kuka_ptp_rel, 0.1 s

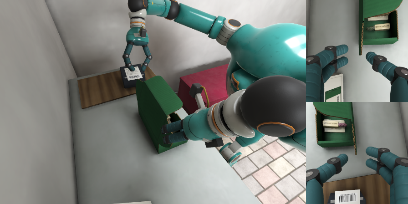R joints 115 76 -67 88 -64 73 -140, 599 -175 205, 24 50 -84, 97 -6 24, 30, tips 0 -24 145, 12 23 146, -12 23 146. L joints 107 68 -53 81 -70 82 -145, 611 162 202, 18 -51 -84, -97 4 -24, 30, tips 0 24 145, 12 -23 147, -12 -23 146. Torso joints 395. Base. Camera 755 340 530, -29 -66 -70, -92 40 0

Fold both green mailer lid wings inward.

R: PTP_REL {A1 -0.62, A2 -0.72, A3 -0.12, A4 0.28, A5 -0.42, A6 -0.82, A7 -0.04}
R: GRIP(29.5)
L: PTP_REL {A1 -0.78, A2 0.03, A3 -0.21, A4 1.50, A5 -0.62, A6 -1.33, A7 1.30}
L: GRIP(29.5)
